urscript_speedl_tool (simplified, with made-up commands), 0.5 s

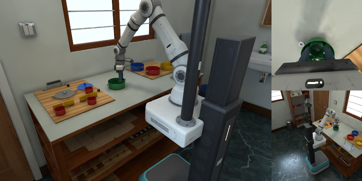R -115 480 1189, 0 100 0, -8 0 -100, 49. Base. Camera 541, 0 43 90, 100 1 0

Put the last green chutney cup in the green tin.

speedl(in_tool([0.000, 0.001, 0.046, 0.00, 0.00, 0.00]), a=5)
rq_move(160)
set_base([0.000, 0.000, 0.000])
